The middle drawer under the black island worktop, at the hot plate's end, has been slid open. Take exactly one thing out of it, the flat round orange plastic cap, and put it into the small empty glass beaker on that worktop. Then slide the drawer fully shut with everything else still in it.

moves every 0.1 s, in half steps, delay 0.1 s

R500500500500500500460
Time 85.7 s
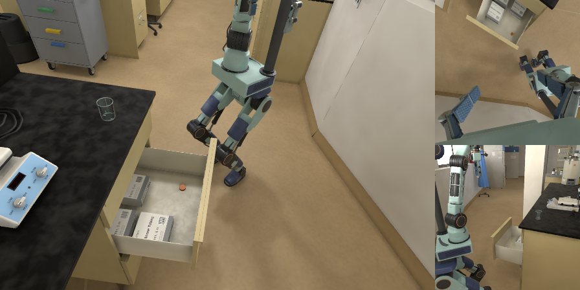C545 R547575462500600499436500577138e536546539

R494516497500500500460
R484540495500500500460
R473566493500500498460
R463586490500498498460
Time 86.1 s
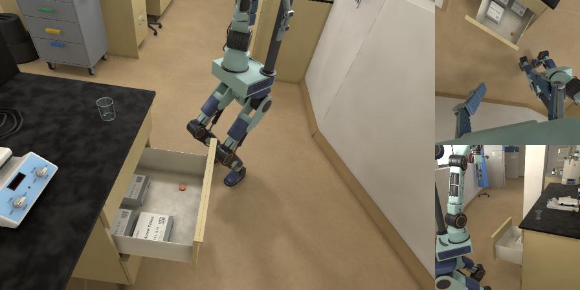C545 R545580461500600500436500577106e536545541

R457600490502498500460
R459600490500498500460
R459600490
R457600492500500498500
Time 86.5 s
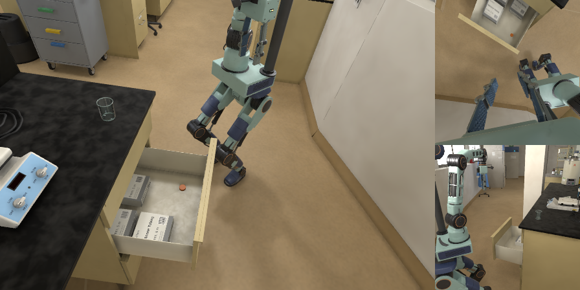C545 R536602459501600500435500576048e535544545

R457600490
R457602492500498500500
R459600492500498500500
R457600492500498500500
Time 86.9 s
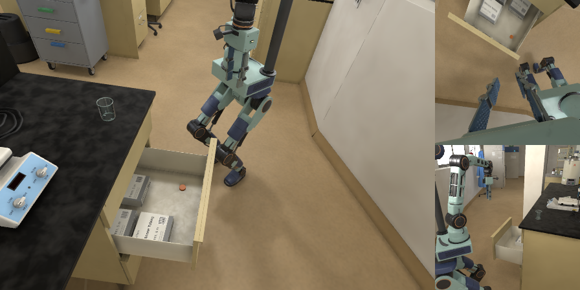C545 R527624457502600501435500576045e533545543

R455602492
R458600494500498500500
R459602492
R459600490500500500500
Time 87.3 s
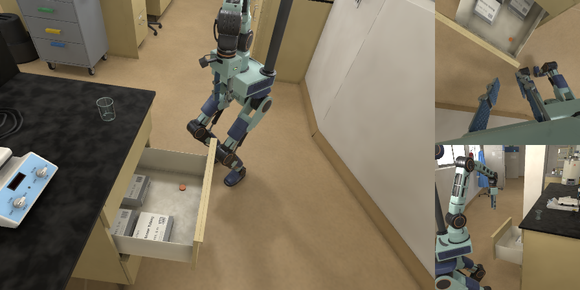C545 R517647455503600502434500575045e527547536

R459600492500500498500
R460600494500498498500
R459602492
R461600492
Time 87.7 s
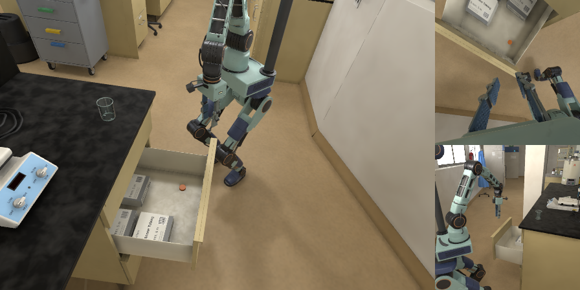C545 R508670453504600504433500574045e520553525

R461602492500498500500
R461602492
R461604492
R463604492
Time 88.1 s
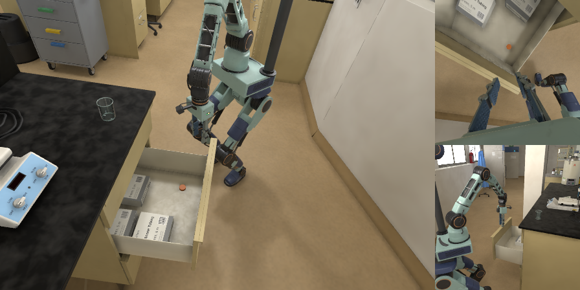C545 R499692451505600504433500574045e511563514

R463604492500498500500
R463606492
R465606491
R467604491500500500500
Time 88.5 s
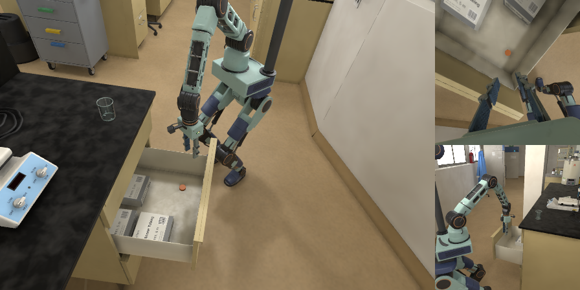C545 R491715449505600505432500573045e503578503

R469606491500498500500
R471606491498498500500
R475606492
R477606488500500500500
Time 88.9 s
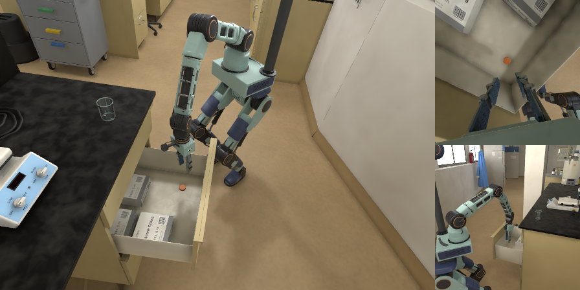C545 R485739447506600506431500573045e496596495

R485602489500498500500
R493588489
R501564492
R505544492
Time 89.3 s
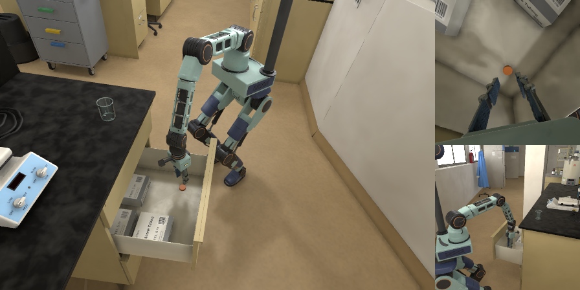C545 R482759445506600507431500572045e492617490

R505522494
hold
R500500500500500500500
hold
hold
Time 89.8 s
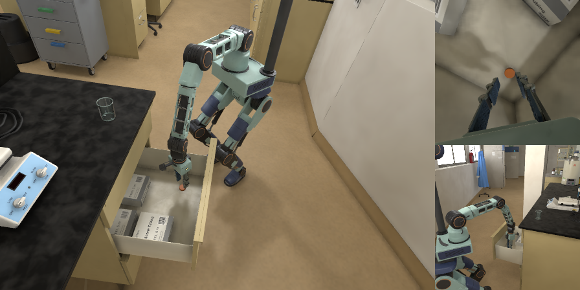C545 R483764444506600506431500572045e493622488

R500512504
R501532510e490526503
R501548512e488542503
R501554508e498544500
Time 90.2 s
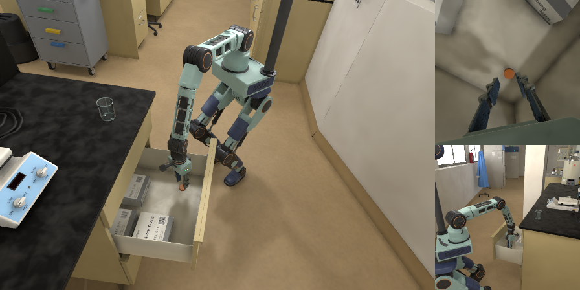C545 R483767445506600506431500572045e492625489

R501544506
R500528502
R500514500
R500506500
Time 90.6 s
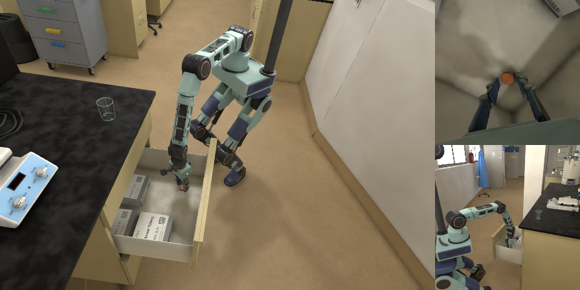C545 R483776447506600506431500572045e492633488

hold
hold
R500500500500500500484
hold
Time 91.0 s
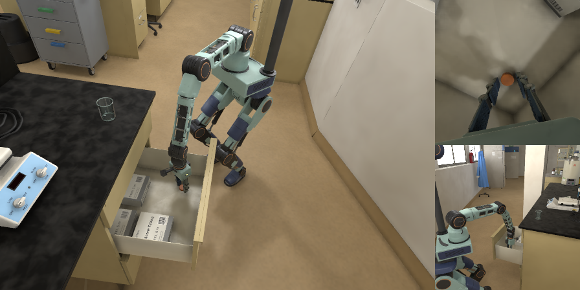C545 R483777447506600506431500572045e492634488

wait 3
R500500500500500500494
hold
hold
R494478499498500502500
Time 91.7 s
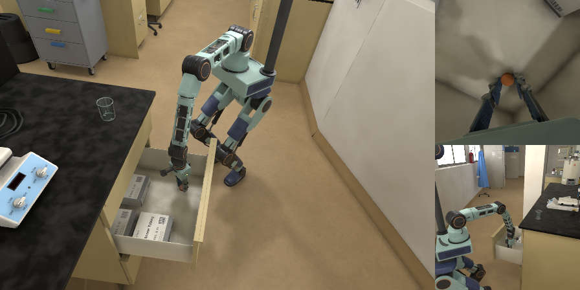C545 R482777447506600506431500572034e492634488

R486452497498502504500
R478422494496502504500
R474406494496502504500
R473396493495504506500
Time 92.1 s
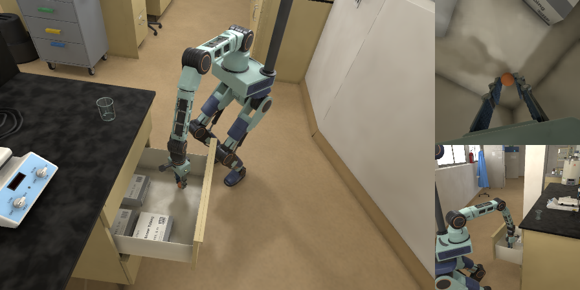C545 R480767446504600503431500573034e491624489

R476394494495504506500
R478390494495504506500
R480392494497504506500
R483392492497504506500
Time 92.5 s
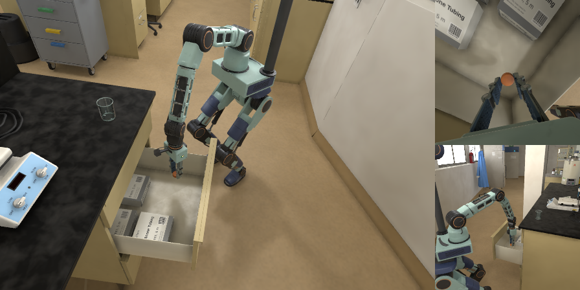C545 R475744445499600499433501575034e493603494

R485388493495502506500
R486390495495502506500
R486390495495504506500
R488390495497504506500
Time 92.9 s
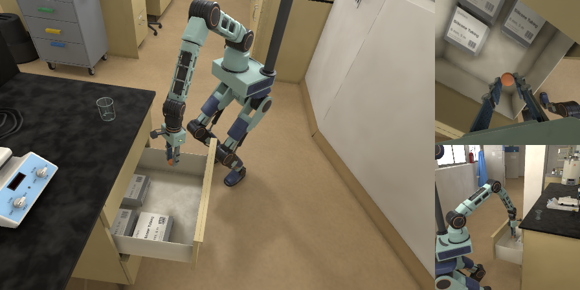C545 R471720444495600495435500576034e497585501

R488392495497504506500
R486392495495504506500
R486392495495502506500e520448546
R484392496495502506500
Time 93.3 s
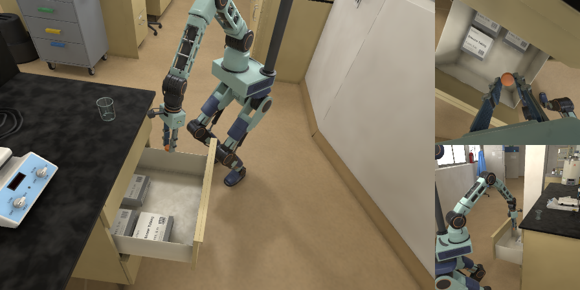C545 R469696443490599491437500578034e504570510

R480392496495504506500
R474394498497504506500
R468396497497504506500
R458396498495504506500
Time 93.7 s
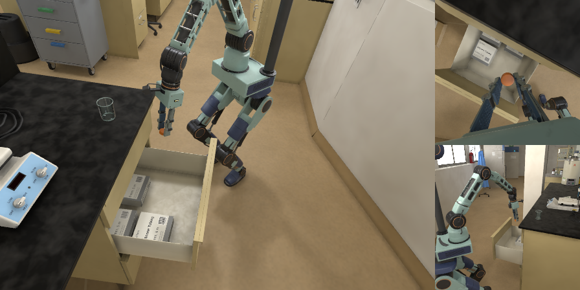C545 R464672442485598488439500579034e508561519

R450404499495502506500
R438412500495502506500
R424420501495502508500
R413434504495504508500
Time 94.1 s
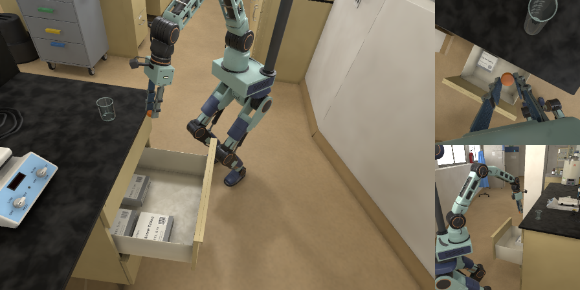C545 R454650442481597485441500581034e509557525

R405446503497504506500
R399456503497502506500
R399466503495502508500
R407476505495504508500
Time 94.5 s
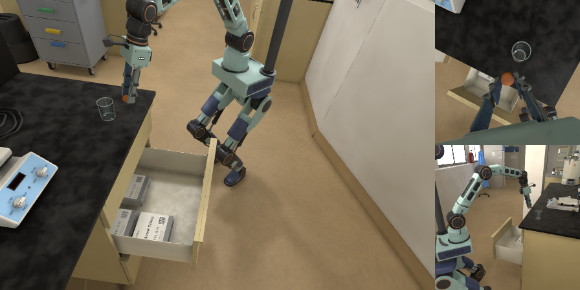C545 R433637442476596483442500582034e502561524

R421486505495502506500
R442492502498502504500
R462496502498502504500
R484498500
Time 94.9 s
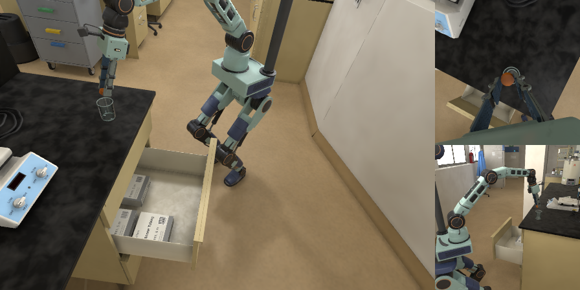C545 R416633443473594481444500583034e494568522

hold
hold
hold
R500528504
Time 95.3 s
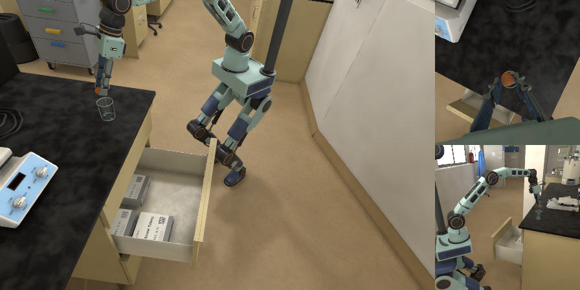C545 R414633443472594481444500583034e493568522

R499552508
R499552506
R500530502
R502514502
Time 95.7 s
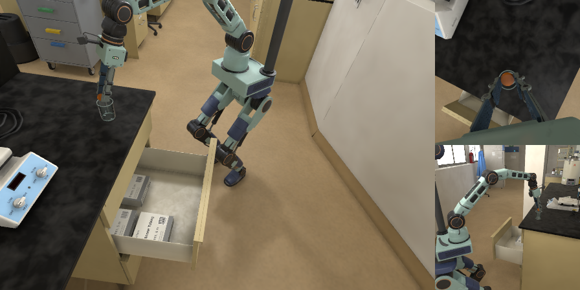C545 R414641444472594481444500583034e493568522

hold
hold
hold
R500500498500500500522
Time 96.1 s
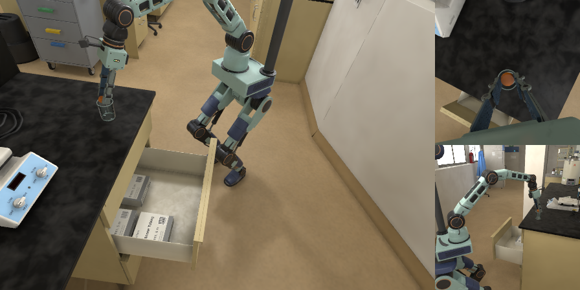C545 R414643445472594481444500583034e493568522

hold
R500500500
hold
hold
